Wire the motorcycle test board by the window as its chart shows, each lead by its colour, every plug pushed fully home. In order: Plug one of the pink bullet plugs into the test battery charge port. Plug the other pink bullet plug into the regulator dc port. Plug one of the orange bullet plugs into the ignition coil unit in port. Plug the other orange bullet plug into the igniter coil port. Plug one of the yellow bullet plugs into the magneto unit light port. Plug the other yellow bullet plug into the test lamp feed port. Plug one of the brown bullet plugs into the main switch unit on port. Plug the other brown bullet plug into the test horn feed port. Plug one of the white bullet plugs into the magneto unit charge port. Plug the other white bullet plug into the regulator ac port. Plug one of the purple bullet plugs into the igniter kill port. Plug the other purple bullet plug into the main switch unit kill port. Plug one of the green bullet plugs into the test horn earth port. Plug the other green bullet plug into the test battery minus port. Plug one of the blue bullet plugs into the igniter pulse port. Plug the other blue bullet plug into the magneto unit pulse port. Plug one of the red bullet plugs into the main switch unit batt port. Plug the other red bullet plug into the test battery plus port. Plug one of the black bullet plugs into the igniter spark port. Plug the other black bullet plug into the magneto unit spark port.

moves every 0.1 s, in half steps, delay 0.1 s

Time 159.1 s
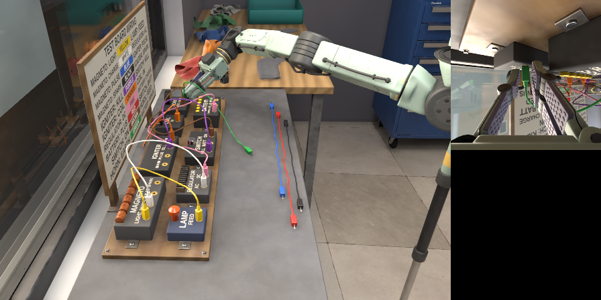C531 R471630558433553448561498421018e558585514

R556462508504490498500
R576468492508480499500
R579476480510472498500
R580486473510464498500
R576494468512462497500
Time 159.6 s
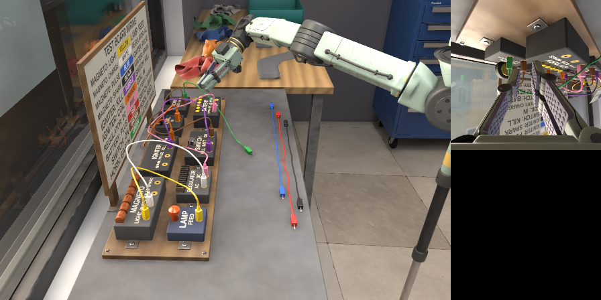C531 R488623558442557441572502431018e558576511

R571496464512462497500
R571498457511462495500e495468474
R569500454511462495500e499454474
R565500449512460497500e498452466
R563500445514460496500e494454457
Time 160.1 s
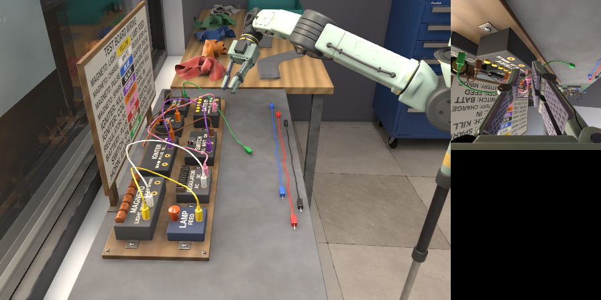C531 R505622549462564433589506455018e556569505

R556504440513462494500e487462447
R549504434513462494500
R541506429512462497500
R535508425512462497500
R526510421513462494500
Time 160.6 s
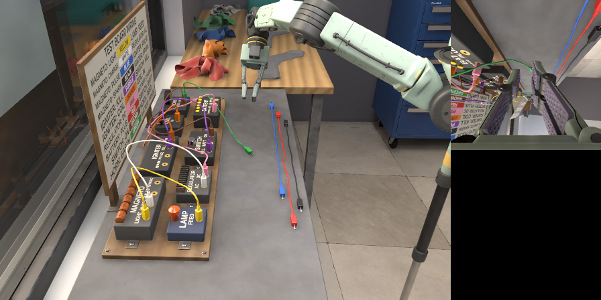C531 R521623531488573433599508491018e552557485

R515508416513462494500
R503512413512462497500
R493514416512462497500
R481516419514462496500e497492420
R472518418514464496500
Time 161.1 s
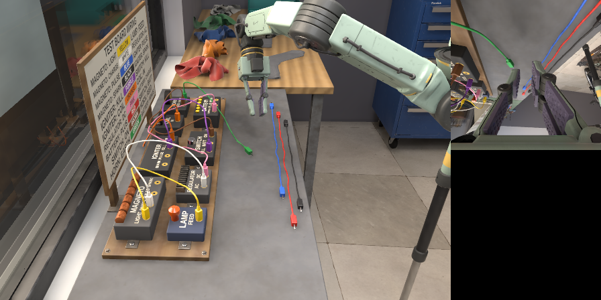C531 R523626511509580440598505521018e550554466

R466522425509472496500
R465528437505480498500
R476528460504488498500
R487526482
R496516495
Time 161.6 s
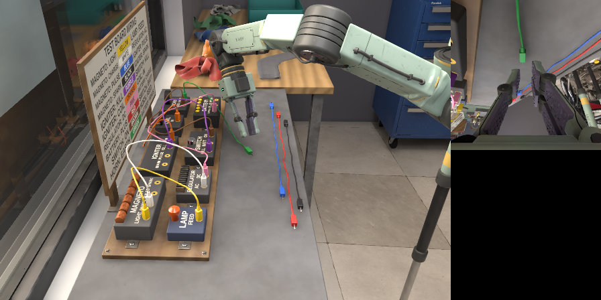C531 R515633493524584452590499544018e549557450

hold
hold
hold
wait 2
R500498500
hold
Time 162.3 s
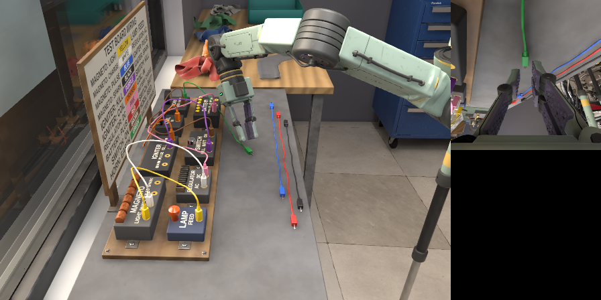C531 R515634493524584451590500544018e548557450

hold
hold
R500512500
R500524500
R500528500
R500524500
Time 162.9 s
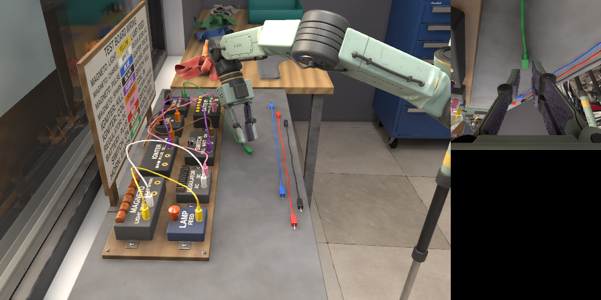C531 R515636492524584451590500544018e548559451

R500520500
R500516500
hold
hold
R500502500500500500482
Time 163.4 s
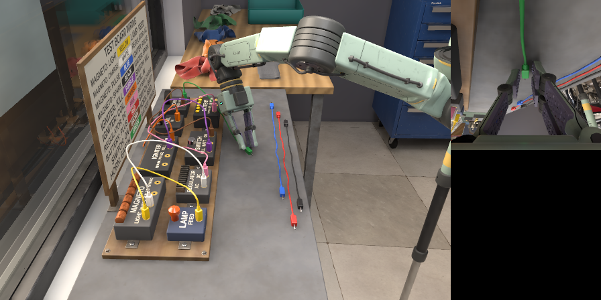C531 R515641493524584451590500544018e547561451

hold
hold
hold
hold
hold
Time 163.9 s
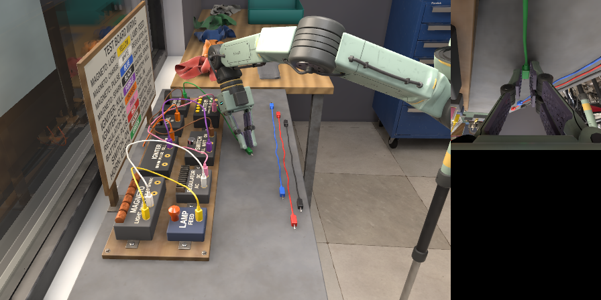C531 R515641493524584451590499544012e547561451

hold
hold
R500482500501500502500
R502462505504498505500
R509450516514496511500e516476467
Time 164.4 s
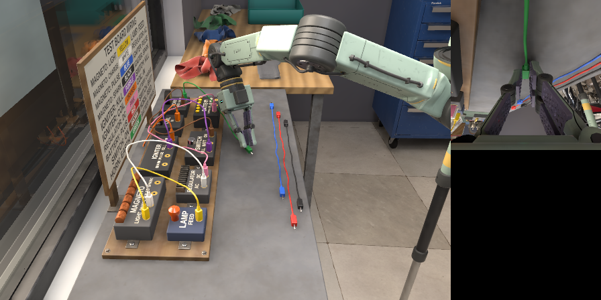C531 R515638493523584452590500544011e547560451

R517448528523494516500e517486444
R517452534529492520500e514496439
R516460537529492520500e512502444
R515468539529492520500e509510448
R514472542529492520500e506516454
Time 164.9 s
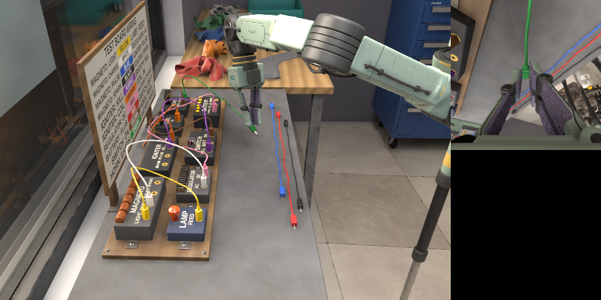C531 R519626501510596473587505550011e551557438

R513476544531492519500e503524457
R510478546531494519500e499530463
R506480548529492520500e497534469
R504482549529492520500e500524476
R502484548529494520500
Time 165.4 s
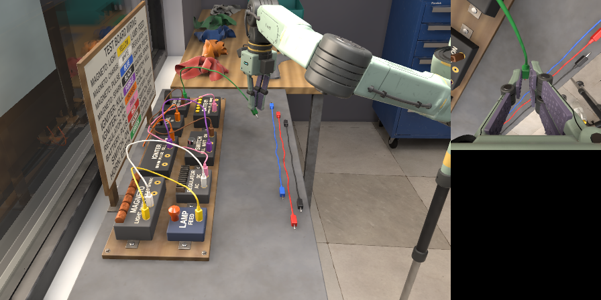C531 R521619513492600500582507558011e552563427

R497484547530492522500
R491488548530492522500
R486492548529494520500
R481494546529494520500
R476496544531492521500
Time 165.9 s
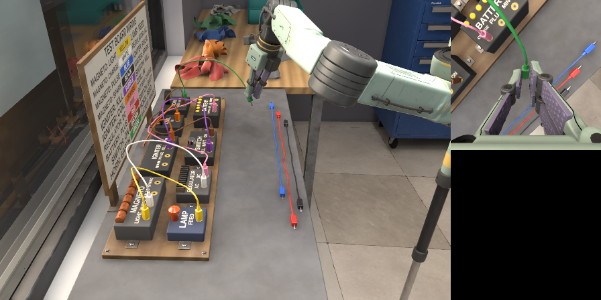C531 R519616526472593524576506564011e553565423

R471498539531492521500
R466500537530492522500
R461502535530492522500
R459504531530492522500
R456506524530494522500
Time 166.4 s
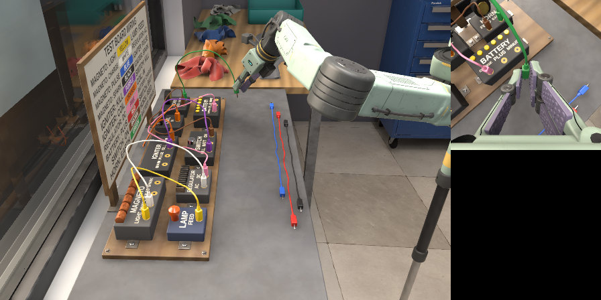C531 R509616537451574546570501572011e552573420

R453510523530494522500
R447512524526494519500
R446516522520494515500
R463522515511496510500
R485526505
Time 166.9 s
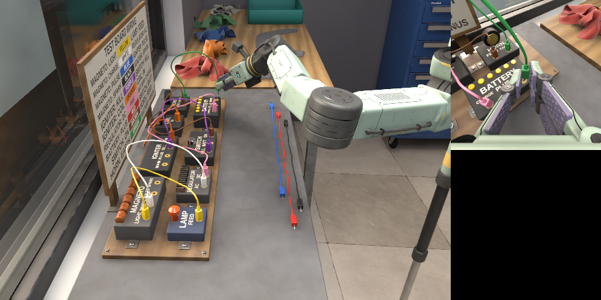C531 R498618543439556557567497575011e550585419

R497518499
hold
R500502500
hold
hold
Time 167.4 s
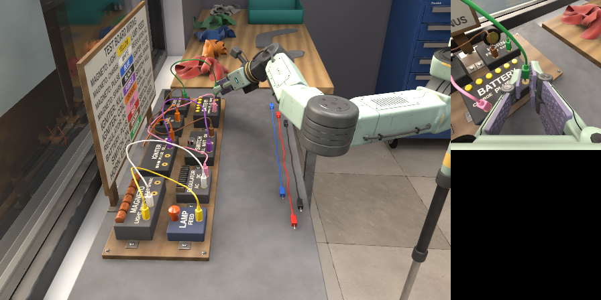C531 R497621543438555557566497575011e549589419

R500504500502500499500
R500508500504500498500
R500512500
R500514500
R500518500499500498500
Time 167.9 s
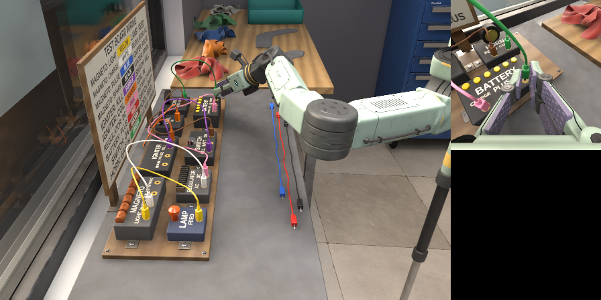C531 R497623543439554558566496575011e549591419

R498522501497500497500
R499530503496500495500
R499532503
R499532503
hold
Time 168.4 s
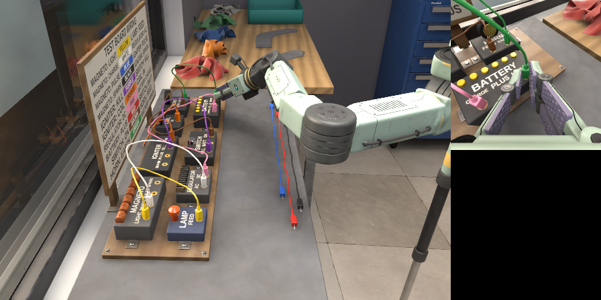C531 R497627543439554557566496575011e549593419

hold
R500514500498500496500
R500508500499500498510e501492497
R500504500499500498507
hold
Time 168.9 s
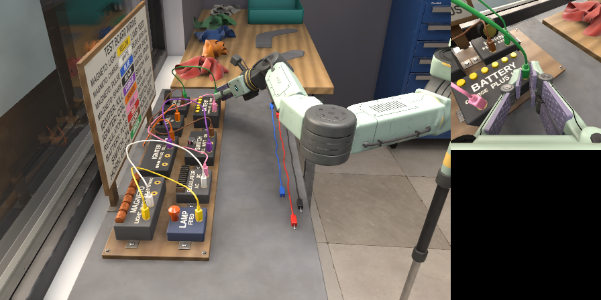C531 R497627543439554558566496575014e549593419

hold
hold
hold
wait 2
R512484488
R529470476
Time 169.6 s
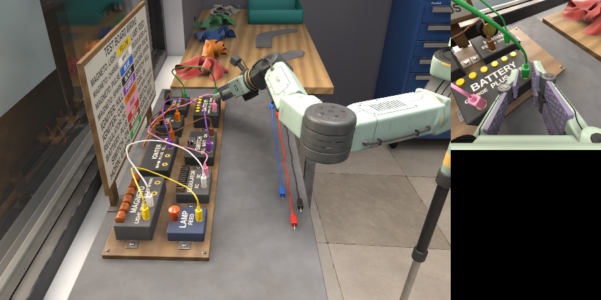C531 R497627543439554558566496575018e549593419

R555466462491504495500
R574474456481510491500
R578482454474514490500
R576488455468516488500e533414481
R571492453466516487500e532420488
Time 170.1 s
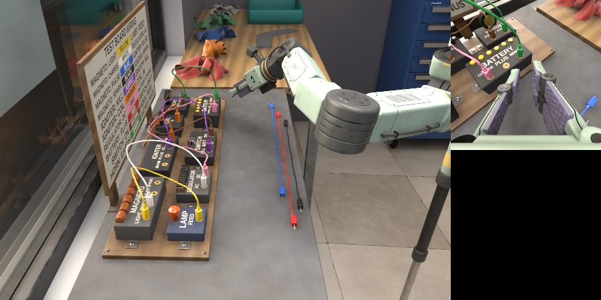C531 R512620534445563554571501571018e555581410

R567494450465516485500
R564496447465516485500
R559498445465516485500e517478488
R557498442465518485500e508504488
R555500436465518485500e510498489
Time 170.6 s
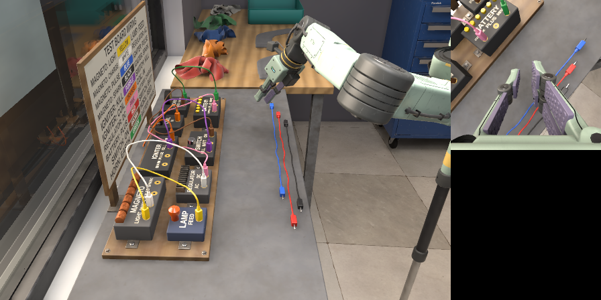C531 R529618520460584538581512558018e563566407

R548502435467516486500
R542502433467516486500
R537504426465516485500e505506491
R530504425465516485500e499518492
R523508420465516485500e507506490
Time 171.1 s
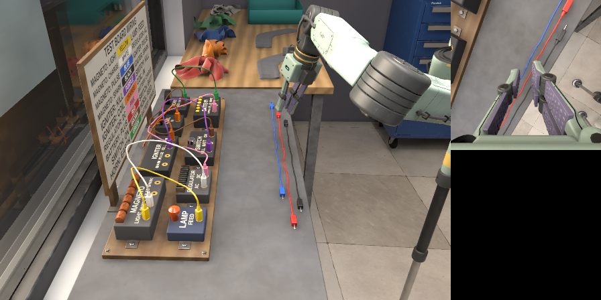C531 R542618502475596516590517540018e567565403

R517508420466516487500e515490489
R509508417464516488500e516486491
R501510419465516485500
R494512417465516485500
R488512420466516487500
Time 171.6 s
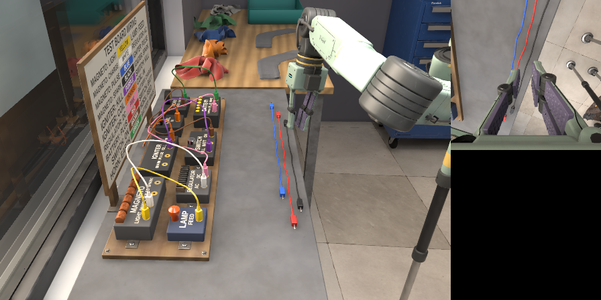C531 R546621481488598488597514521018e570565399

R484514420464516488500e514472502
R478516422466516487500e510472507
R470518424466516487500
R466522425466516489500
R462530429472512491500
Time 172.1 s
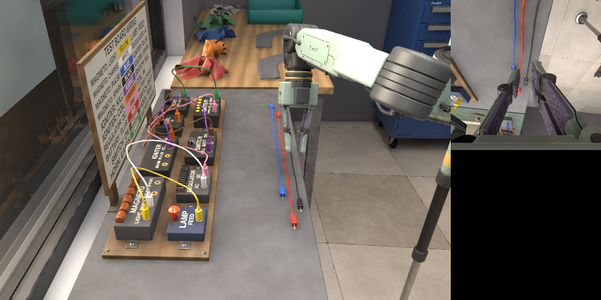C531 R541625459496591459600506503018e573560399

R462536436480508494500
R472536458489506496500
R487530482
R496516495
R498506501
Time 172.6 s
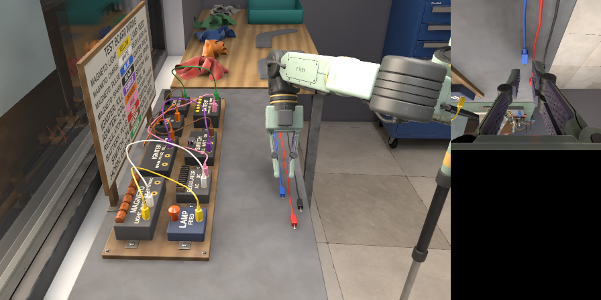C531 R534633446498584446600499495018e572562399

hold
hold
R500512500503498501500
R499524498504498500500
R499528498
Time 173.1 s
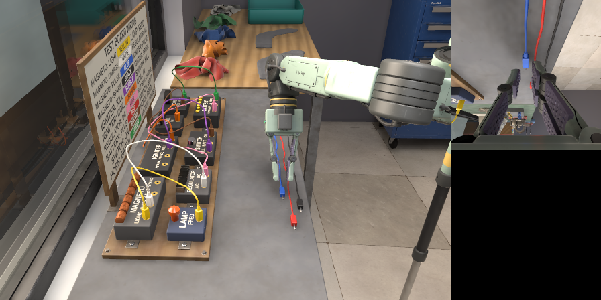C531 R534635446498585447600500496018e572563398

R500526500
R501520502
R500514500
R500508500
R500508500500500500482
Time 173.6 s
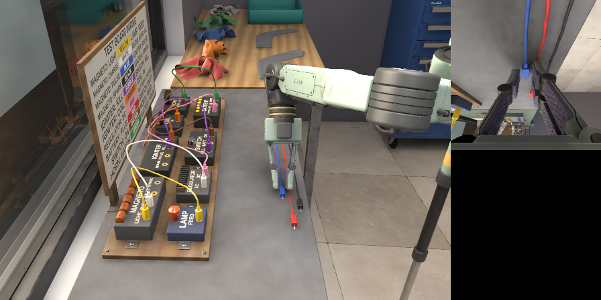C531 R534640446498585447600500496018e570566398

hold
hold
hold
hold
hold
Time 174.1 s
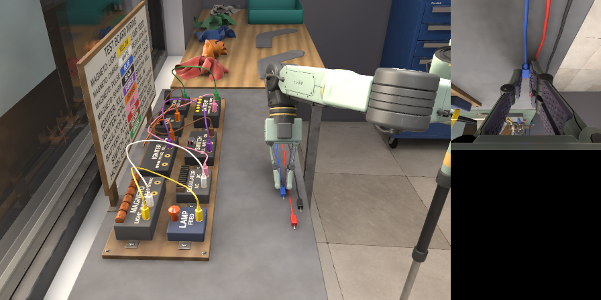C531 R534640446498585447600499496012e570566398

hold
hold
R497484499503498503500
R498460501504498505500
R501430502510492509500
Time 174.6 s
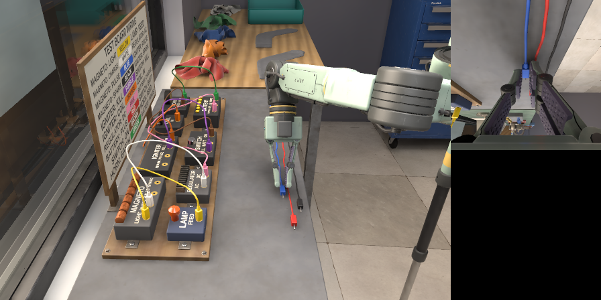C531 R534636446497586449600501496011e572564397

R503408503518486512500
R503406503525482513500
R502408505527482516500e555488467
R500412509527482516500
R498412514528480518500
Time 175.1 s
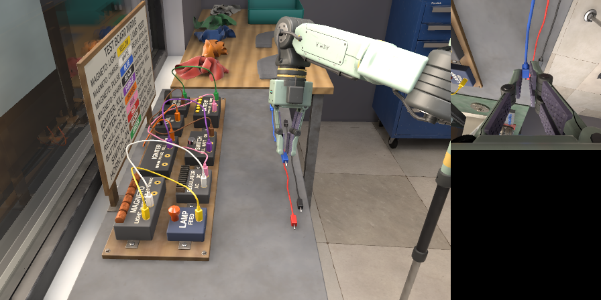C531 R534612447491594468598514513011e586559390

R493414518528480518500
R487418521529480516500
R476424524529480516500
R466430526528480518500
R452440530528482518500
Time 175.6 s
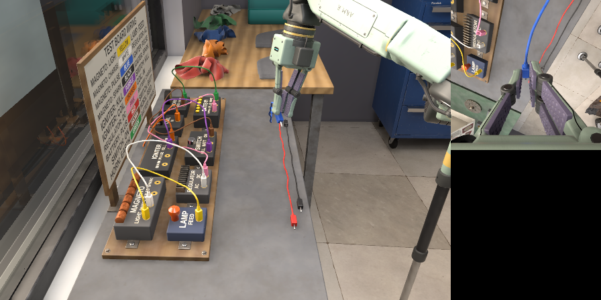C531 R530592453481597488592522533011e591557388

R441452531528482518500
R432470528528482518500
R426484526528480518500
R423498524528480518500
R418508523529482520500
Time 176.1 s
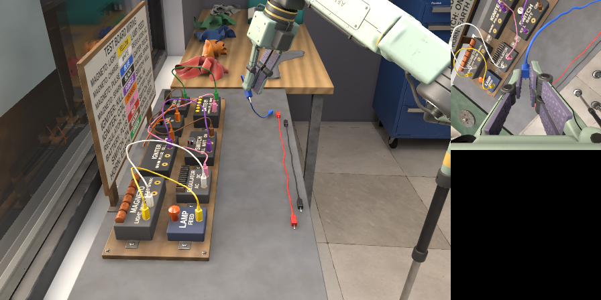C531 R511583461464593509579525557011e586559389

R419518519529482520500
R421526515529480520500
R423536515529480520500
R425542514529482520500
R428548510529482520500
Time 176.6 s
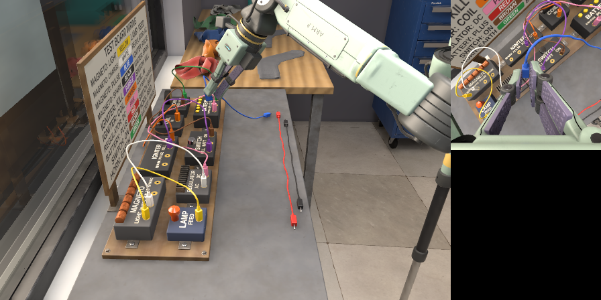C531 R492589465448582523565521573011e582568388

R432556509529480520500
R437564511529480520500
R442568508529480520500
R450574507528482518500
R455582507528482518500e497600493
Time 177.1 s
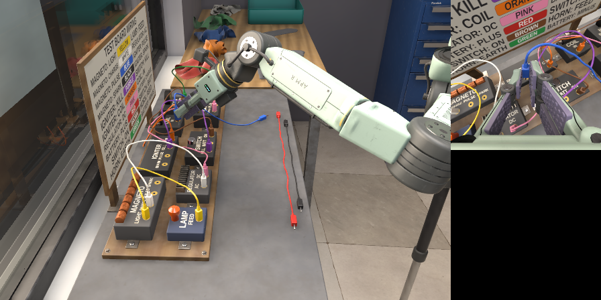C531 R475605467430565531547509588011e579584385

R466584507522486514500
R479580507513492510500
R489564505507496506500
R496542502
R500520500
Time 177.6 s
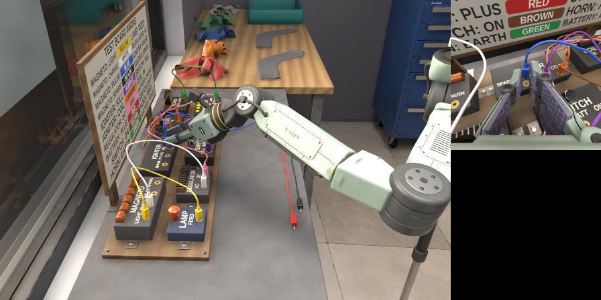C531 R468624468422553533539500592011e579606385

R503506501
hold
R500500500
hold
R500504500
R501510502
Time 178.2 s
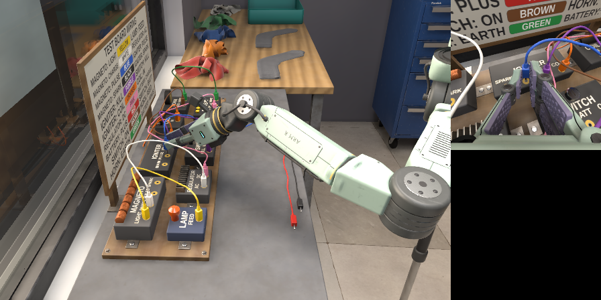C531 R468625468422553533539500592011e579608385

R501514502
R500514500
R500518500499500498500
R500524500498500496500
R498530501
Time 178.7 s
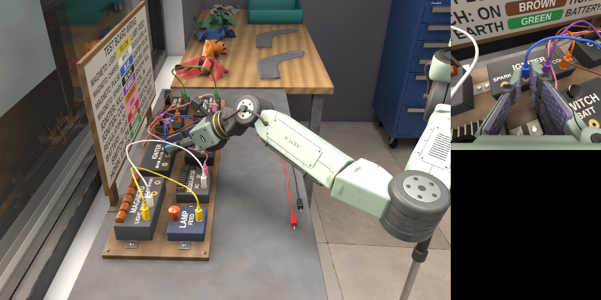C531 R468628468422553533539501592011e580610385

R498532501
R498532501498498495500
hold
hold
R498514501500500496500
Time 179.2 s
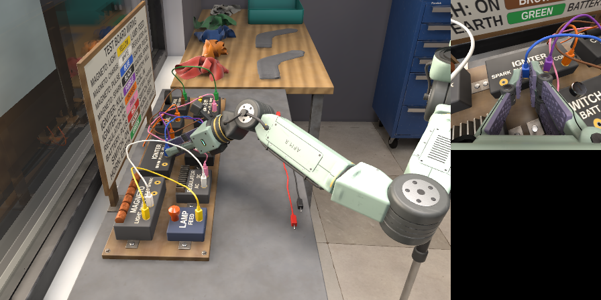C531 R468630468421552532539501592011e580612386

R500508500501500497510
R500504500499500498507
R500502500499500498500
hold
hold
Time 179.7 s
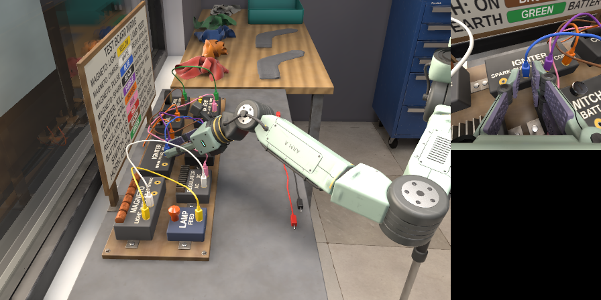C531 R468631468421553533539501592018e580613385

hold
hold
hold
R515486493
R528466490500502500500e520474482
R539436494497510499500e526450475
